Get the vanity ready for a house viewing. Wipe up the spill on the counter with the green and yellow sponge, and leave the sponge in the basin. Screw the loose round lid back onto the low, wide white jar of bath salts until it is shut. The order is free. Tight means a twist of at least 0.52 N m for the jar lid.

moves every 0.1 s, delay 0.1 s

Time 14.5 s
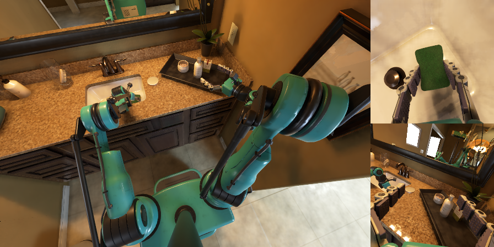C562 R533626391433507574573494568116e550550284 L404720421502588547600500496054e429604312

R494501501502500495500 L500499499500500500529
R487504505504500489500 L500497499500500500531
R475510510508499480500 L500489498
R466514514511498472500 L499478497500500500534
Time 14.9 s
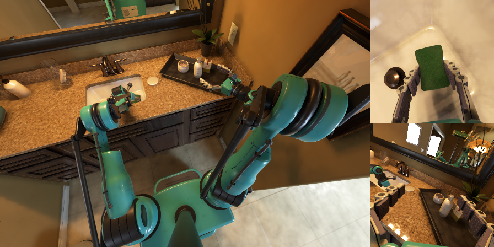C562 R532627392433509574573489568116e549550284 L404720421502588547600500496055e428604312

R456519517513497463500 L499462495
R451522520515495457500 L498449493501500500505
R446524522515492454500 L497439490502501500500
R445525523515490453497 L494435487503502499504
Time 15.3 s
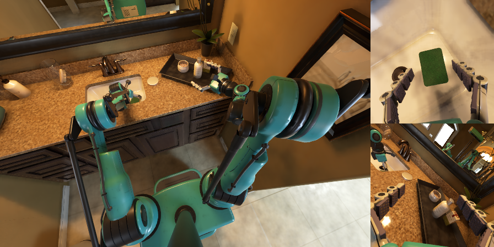C562 R521632397436521574564461566116e544549282 L404712420502588547600500496091e429597309

R444525523514487453500 L492435485506503498500
R444525523513485453496 L489435483509505498504
R444524523512482453500 L487438482511506498500
R444524524511480454500 L487441482511506498500
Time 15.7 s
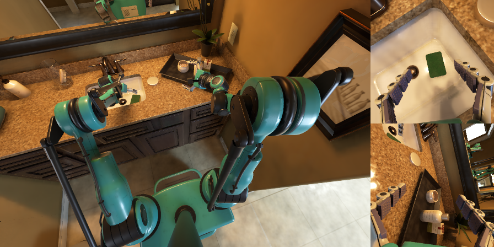C562 R501642406445544571518423561112e539549285 L402689416505586551600499493101e430582300

R445524524509478455500 L488452484509505498500
R445525524508476455500 L491463488507504498500
R445525524506474456500 L495478493
R445525524505472458497
